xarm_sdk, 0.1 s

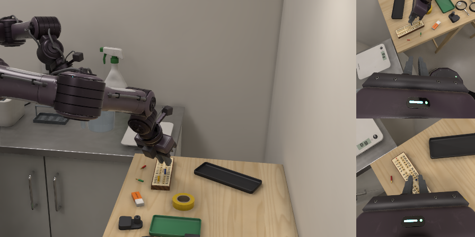R 597 -242 944, 49 22 -84, 41 -91 0, 14. L 439 -44 1071, 37 -49 -79, -89 -42 -15, 14. Camera -79 -1338 1638, 50 77 -40, 84 -54 3
right.set_servo_cartesian([596.6, -242.5, 944.0, -180.0, -32.4, 24.1])
right.set_gripper_position(111)
left.set_servo_cartesian([438.8, -43.6, 1071.4, -169.2, -36.3, -71.1])
left.set_gripper_position(106)

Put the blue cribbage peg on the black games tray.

right.set_servo_cartesian([597.8, -241.9, 940.0, -180.0, -32.4, 24.1])
left.set_servo_cartesian([438.5, -43.7, 1071.4, -169.2, -36.3, -71.1])
